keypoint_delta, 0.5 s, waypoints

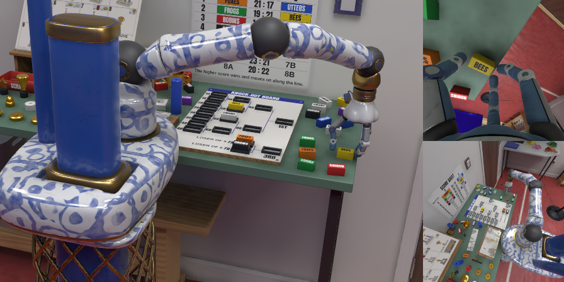R 423 734 1537, 0 100 0, 96 0 -29, 44, tips 0 -60 147, 13 8 147, -13 8 147. Base. Camera 764, 2 43 90, 100 -4 0

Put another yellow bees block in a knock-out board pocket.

R500504499514500496486500504t500512500i495497498m505496498 B500500500
